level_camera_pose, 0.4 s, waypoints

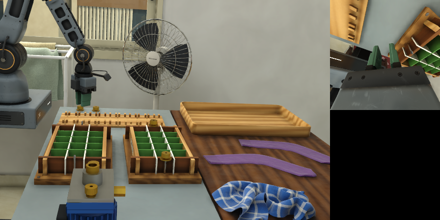R -290 435 1587, 0 100 0, 71 0 -71, 22. Base. Camera 563, 2 27 96, 100 -7 0
R428609647500600500571500429022 B500500500

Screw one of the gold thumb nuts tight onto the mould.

R422609677500600500595500468050
